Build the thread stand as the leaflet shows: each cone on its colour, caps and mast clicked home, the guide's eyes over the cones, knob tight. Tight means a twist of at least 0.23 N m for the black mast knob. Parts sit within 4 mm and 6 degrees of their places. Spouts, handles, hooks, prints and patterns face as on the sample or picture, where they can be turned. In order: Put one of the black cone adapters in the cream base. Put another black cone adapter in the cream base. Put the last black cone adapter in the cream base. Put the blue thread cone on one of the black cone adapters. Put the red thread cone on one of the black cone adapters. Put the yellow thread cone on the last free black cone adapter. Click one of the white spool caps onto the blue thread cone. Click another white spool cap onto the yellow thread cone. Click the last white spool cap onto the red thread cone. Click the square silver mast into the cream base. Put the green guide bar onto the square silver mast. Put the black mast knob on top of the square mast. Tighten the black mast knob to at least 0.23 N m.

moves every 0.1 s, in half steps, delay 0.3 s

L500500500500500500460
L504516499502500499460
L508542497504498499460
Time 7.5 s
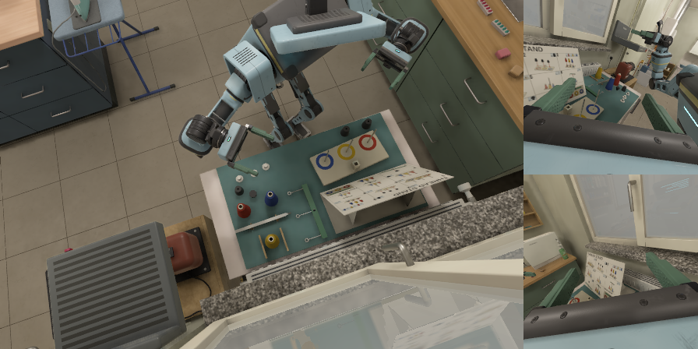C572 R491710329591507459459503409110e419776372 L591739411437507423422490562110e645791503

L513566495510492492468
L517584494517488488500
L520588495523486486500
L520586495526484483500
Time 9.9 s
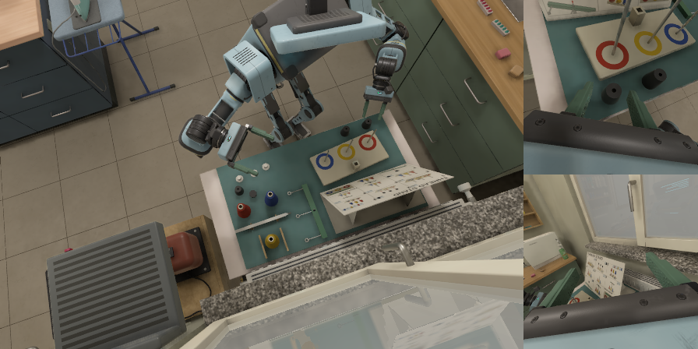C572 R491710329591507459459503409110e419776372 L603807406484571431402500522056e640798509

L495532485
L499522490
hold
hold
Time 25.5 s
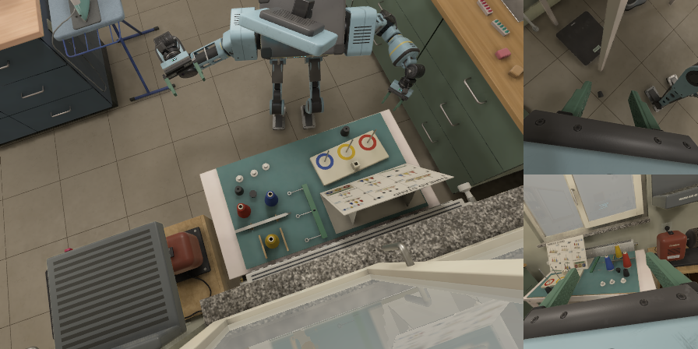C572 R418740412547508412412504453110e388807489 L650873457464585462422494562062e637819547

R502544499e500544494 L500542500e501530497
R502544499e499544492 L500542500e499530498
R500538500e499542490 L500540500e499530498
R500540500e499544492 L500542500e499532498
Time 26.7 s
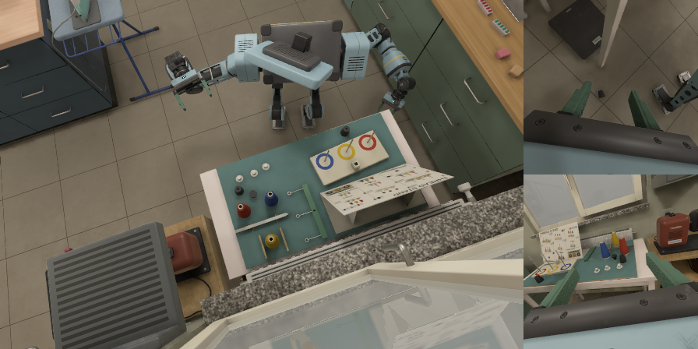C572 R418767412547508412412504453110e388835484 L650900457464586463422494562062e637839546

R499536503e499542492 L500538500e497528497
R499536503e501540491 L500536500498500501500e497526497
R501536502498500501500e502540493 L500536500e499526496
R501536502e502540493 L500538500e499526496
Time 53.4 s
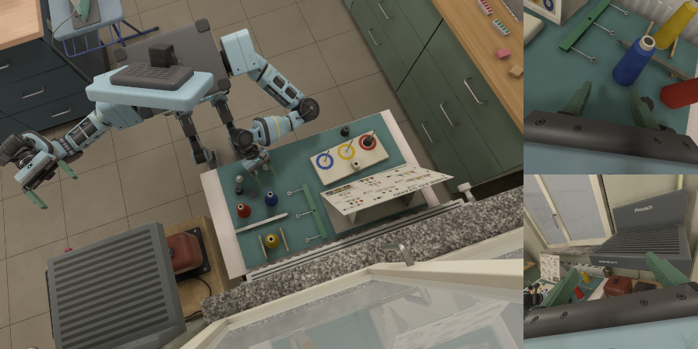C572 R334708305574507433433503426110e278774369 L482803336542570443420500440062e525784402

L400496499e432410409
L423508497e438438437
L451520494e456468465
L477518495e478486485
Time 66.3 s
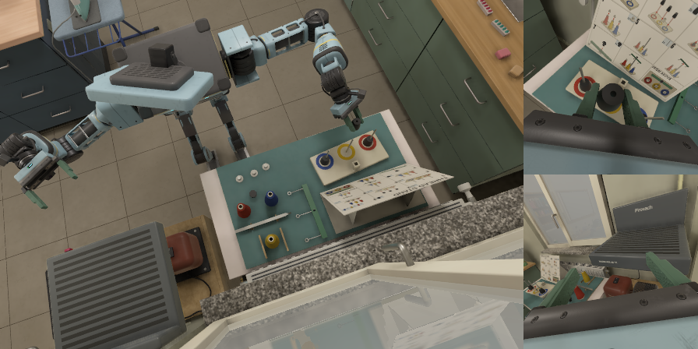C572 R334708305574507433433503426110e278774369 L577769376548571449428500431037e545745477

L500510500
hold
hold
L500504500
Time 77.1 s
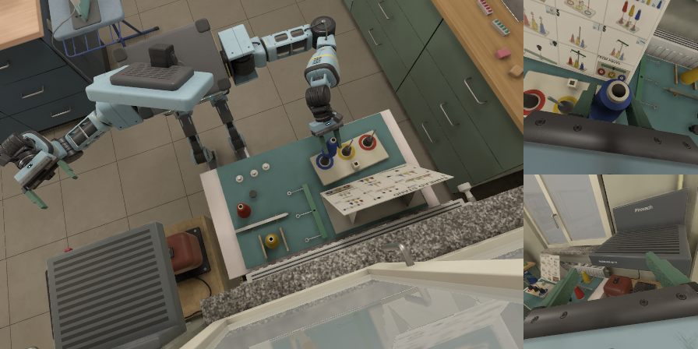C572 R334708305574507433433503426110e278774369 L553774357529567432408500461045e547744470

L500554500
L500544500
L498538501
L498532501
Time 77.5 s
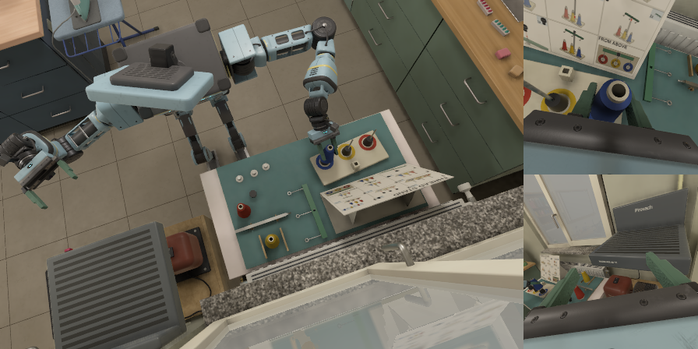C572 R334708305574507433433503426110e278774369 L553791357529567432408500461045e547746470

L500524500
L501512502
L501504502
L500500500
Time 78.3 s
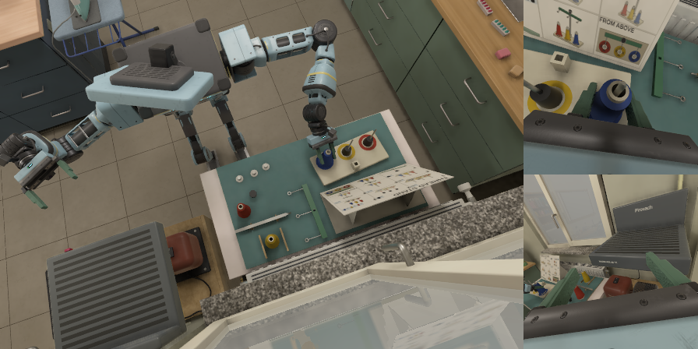C572 R334708305574507433433503426110e278774369 L553801357529567432408500461045e547747469

hold
hold
hold
hold
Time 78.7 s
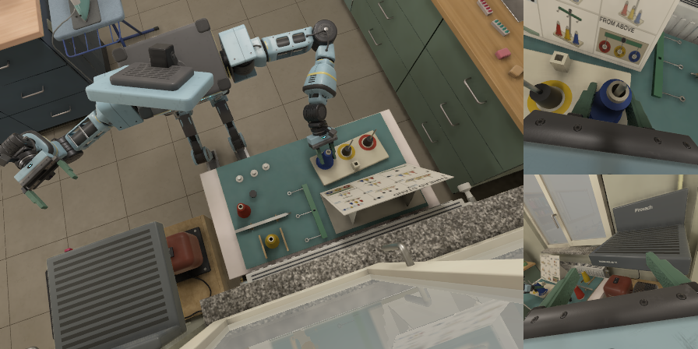C572 R334708305574507433433503426110e278774369 L553801357529567432408500461048e547747469

hold
L493482517
L485460535500502500500
L477438544500508500500
L472424540500512500514
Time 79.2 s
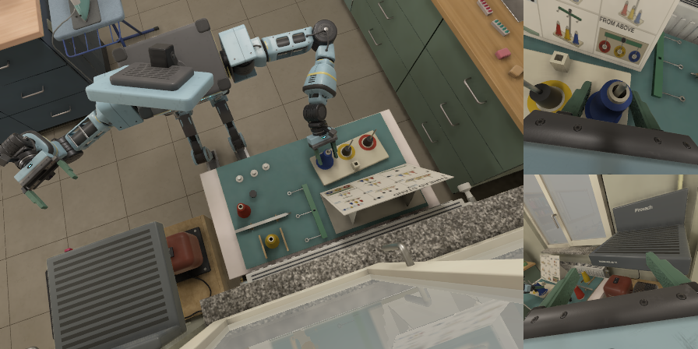C572 R334708305574507433433503426110e278774369 L552800358529567432408500461062e547746470

L462420518502512499500
L450424490502514499500
L431448467502516499500
L416472455502518499500
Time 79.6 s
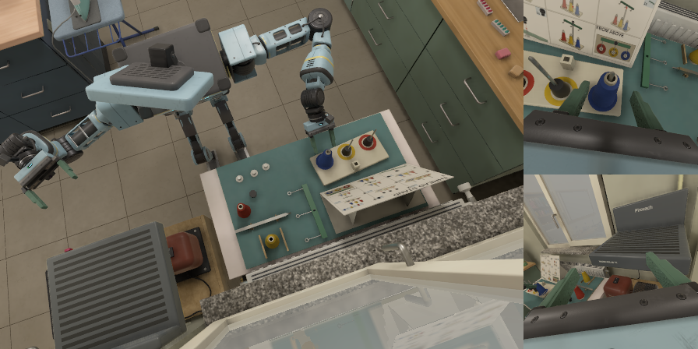C572 R334708305574507433433503426110e278774369 L547786366525567430406500466075e544743479

L406488450501518502500
L404496451501518502500
L405500453502518499500
L405500453502518499500e513508404
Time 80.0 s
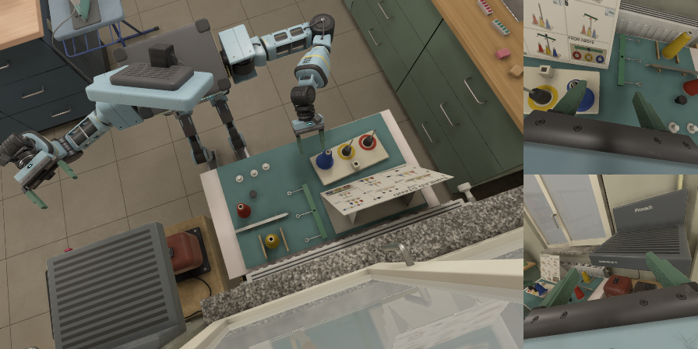C572 R334708305574507433433503426110e278774369 L529776357515568428402500480076e547744468

L404500451502520499500e509504404
L407500452500520500500e500504403
L407502452501518502500e491506397
L405500453503518501500e486508395
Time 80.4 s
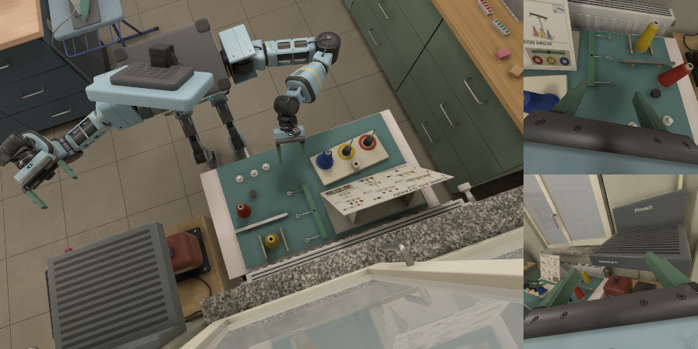C572 R334708305574507433433503426110e278774369 L510776348507569428400501492076e550746453

L405500453502518499500e481508397
L405502453500518500500e471504398
L406504455500516500500e463502401
L410510455500514500500e462506410
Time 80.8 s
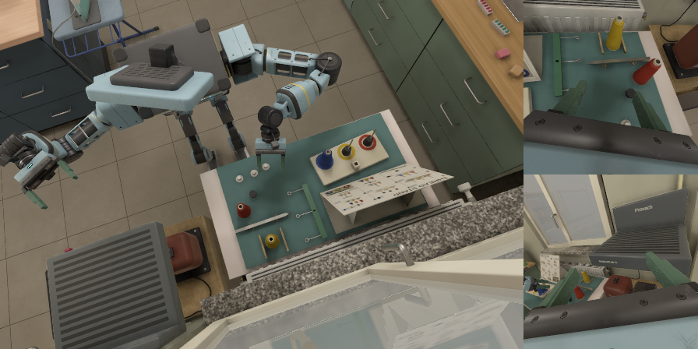C572 R334708305574507433433503426110e278774369 L490776337496570429400500506076e549747431

L425532461503514501500
L445548464501512502500
L468550469500508500500
L484540474
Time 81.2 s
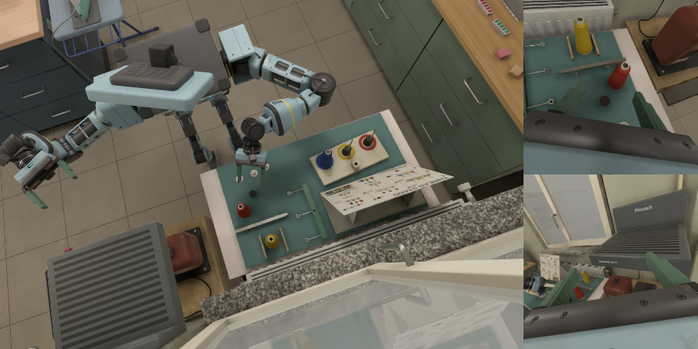C572 R334708305574507433433503426110e278774369 L468780326487571431402500518076e540750406

L494522483
L500508494
hold
hold
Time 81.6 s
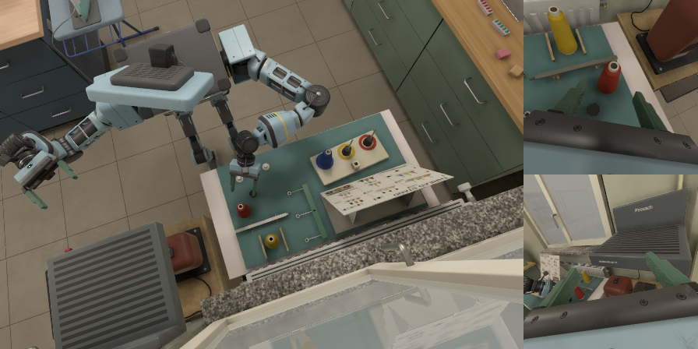C572 R334708305574507433433503426110e278774369 L464788320485571431402500522076e536754401

hold
L497516486500500500494
L494532470
L489544457e481516477
L490548453
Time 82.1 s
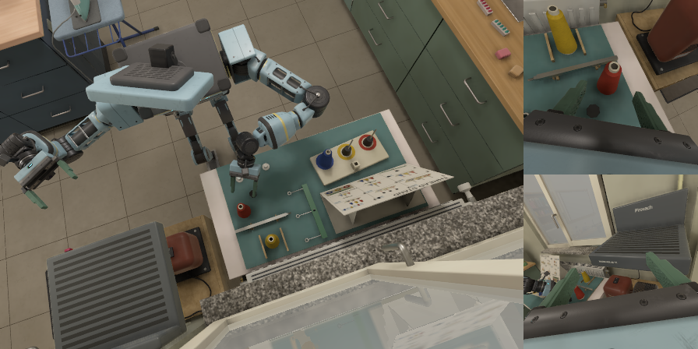C572 R334708305574507433433503426110e278774369 L464789320485571431402500522076e536755401

L490548453
L489546455
L491538463
L493528475
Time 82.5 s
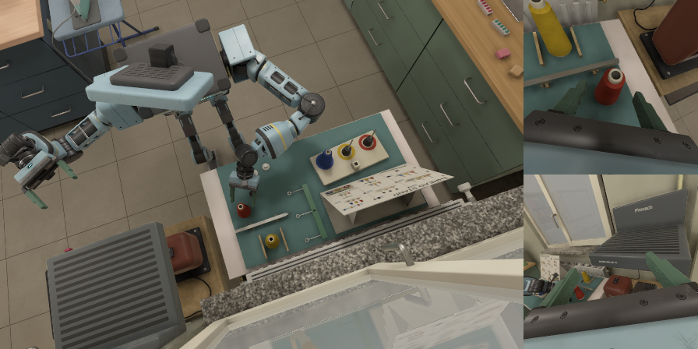C572 R334708305574507433433503426110e278774369 L461800309485571431402500522073e530760395

L497514486
hold
hold
L501500502500500500460
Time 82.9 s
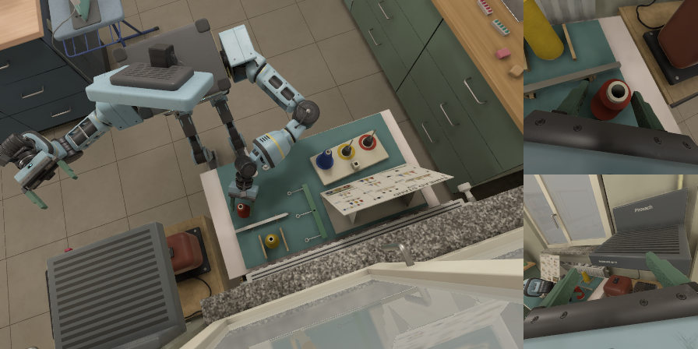C572 R334708305574507433433503426110e278774369 L460806303485571431402500522070e527764391

L500500500500500500460
L500500500500500500460
L500500500500500500460
L500500500500500500490
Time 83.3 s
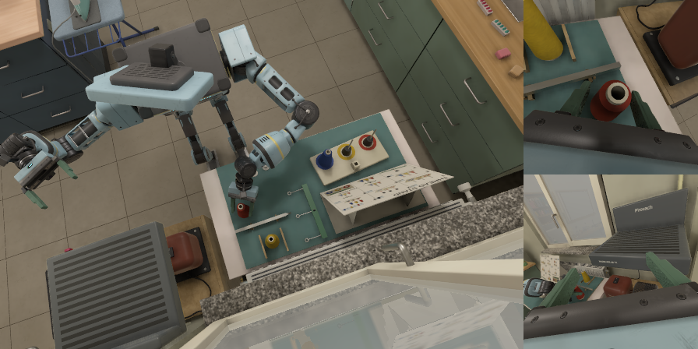C572 R334708305574507433433503426110e278774369 L460806303485571431402500522050e527764391

L500500500500500500490
L500500500500500500490
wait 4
L503472501
L508442504501498502500
L523420511500494500500e520452510
L536412519500492500500e528448520
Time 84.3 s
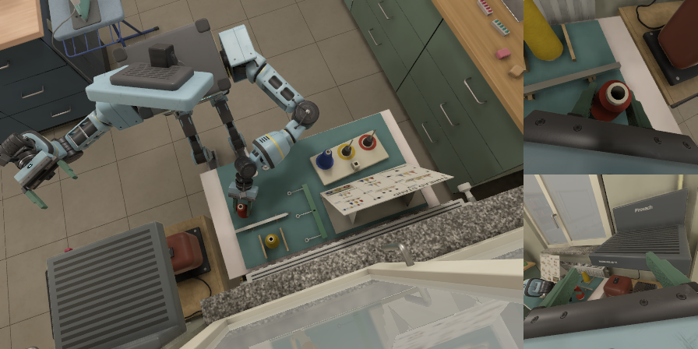C572 R334708305574507433433503426110e278774369 L460806303485571431402500522045e527763391

L548408523500490500500e531448527
L554412528500488500500e530452532
L559414530500488500500e533454539
L562418531500488500500e529460541
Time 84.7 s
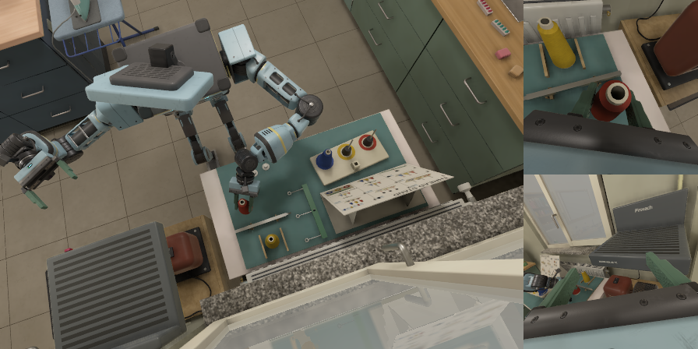C572 R334708305574507433433503426110e278774369 L466788306488571430402500517045e532753395

L567424534500486500500e529464545
L572430536500486500500e529466551
L580442540500486500500e529474560
L587452542500484500500e530478568
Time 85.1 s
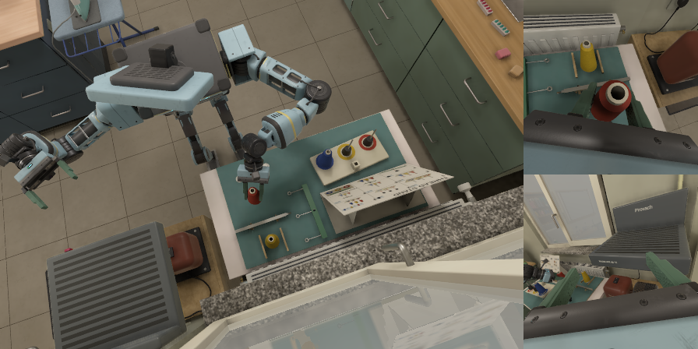C572 R334708305574507433433503426110e278774369 L477772312493571430400500510045e537746402

L591466547500484500500
L593478548500484500500
L596488549500484500500
L598496548502484499500
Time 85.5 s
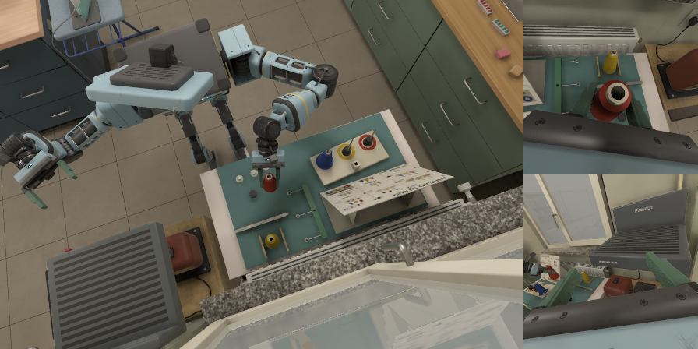C572 R334708305574507433433503426110e278774369 L494759321501570429400500498045e544740415

L598500548502484499500
L596500551500482500500
L596500551500482500500
L596500551499484498500
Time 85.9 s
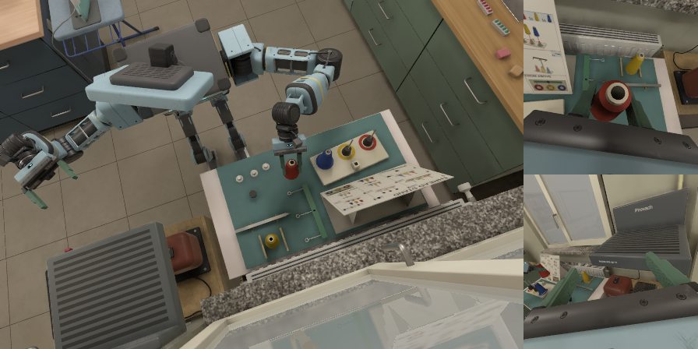C572 R334708305574507434433503426110e278774369 L515756332509571430401500487045e549740432

L596500549500484500500
L596498549500484500500
L598500550500484500500
L598500550500484500500
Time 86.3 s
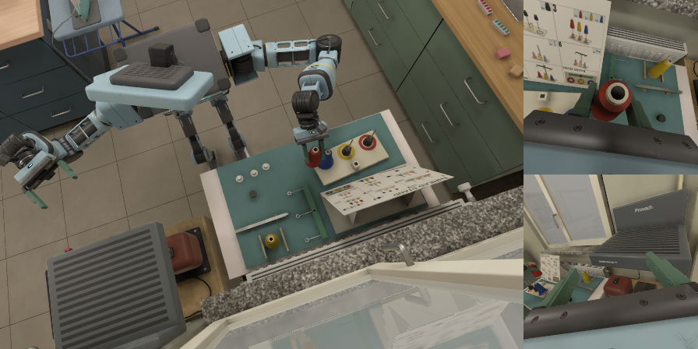C572 R334708305574507434433503426110e278774369 L536756343518571432403500474045e550742449

L596498551500484500500
L596500551502486499500
L596500551500486500500
L596500551499486498500
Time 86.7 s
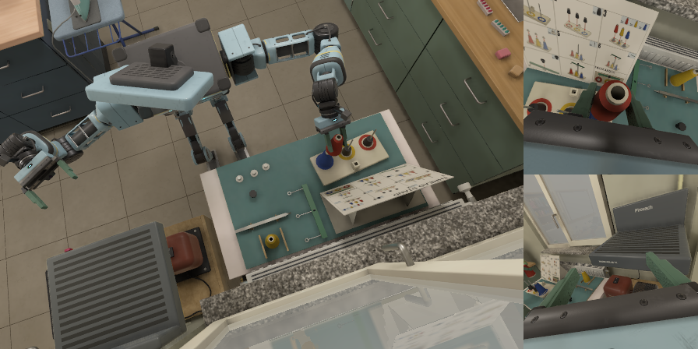C572 R334708305574507433433503426110e278774369 L557756354526571434407500463045e549742463

L596500551499488498500e493504528
L594502550500488500500e495504521
L591508549500488500500e495502517
L584516545500490500500e496502514
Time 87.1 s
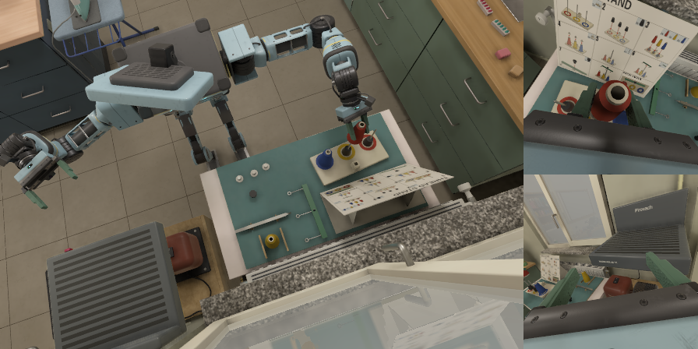C572 R334708305574507433433503426110e278774369 L578756365533571437412500453045e546742471

L560530532500494500500e498504511
L531534517e497502510
L511524507e499500504
L503508501502498499500e501502502
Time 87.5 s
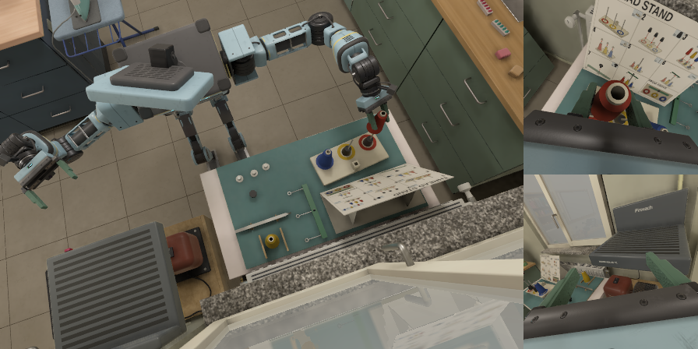C572 R334708305574507433433503426110e278774369 L599759377538571440416499446045e545743476

hold
L497498499500500500500
L498504501
L498530501
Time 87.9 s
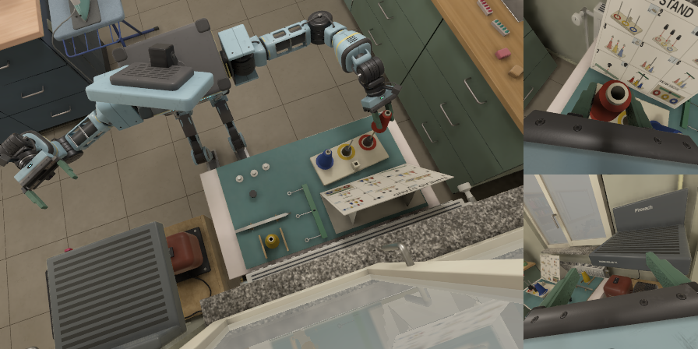C572 R334708305574507433433503426110e278774369 L602763378539571441416500445045e545743476

L498558501
L498576501
L498586501
L498586501
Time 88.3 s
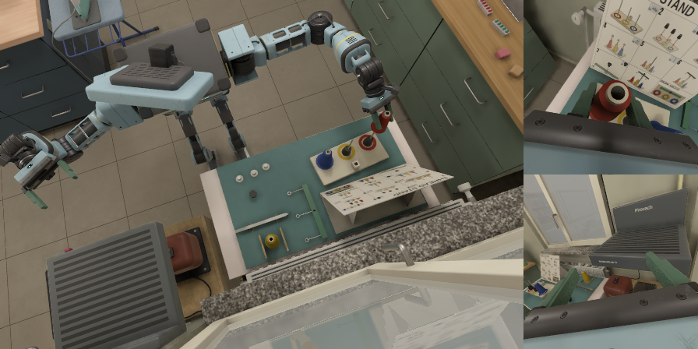C572 R334708305574507433433503426110e278774369 L602767378539571441416500445045e544743478

L498580501
L500568500
L500556500
L500544500
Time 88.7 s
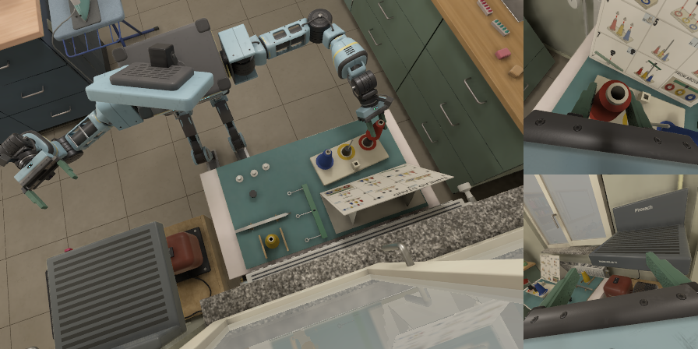C572 R334708305574507433433503426110e278774369 L601785378539571441416500445045e544744479

L498538501
L498532501
L500524500
L500512500
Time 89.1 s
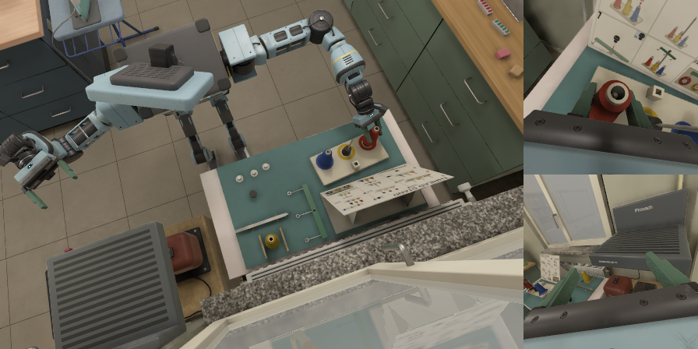C572 R334708305574507433433503426110e278774369 L602797378539571441416500445045e544744477

L500504500
hold
hold
L500502500501500502517
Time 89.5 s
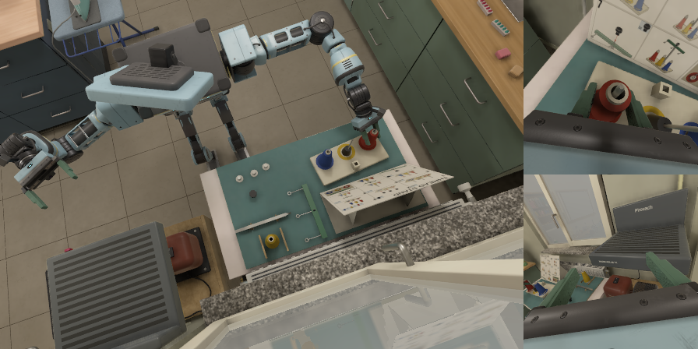C572 R334708305574507433433503426110e278774369 L602801378539571441416500445045e545744477

hold
hold
hold
hold
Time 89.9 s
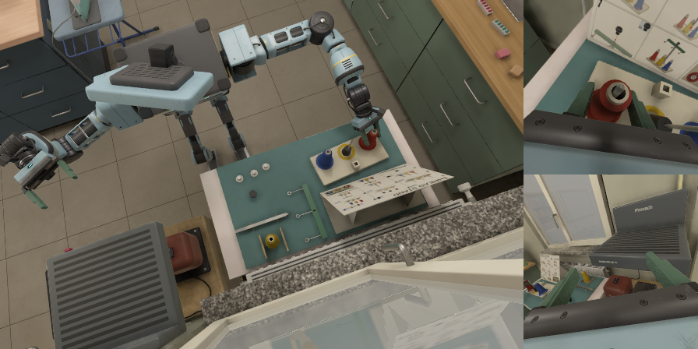C572 R334708305574507433433503426110e278774369 L601802378539571441416500445062e545744477

hold
L489478517
L478456533499502498500e482494545
L471430538499504498500e476498553
L468414530500508500513
L469406509498510501500
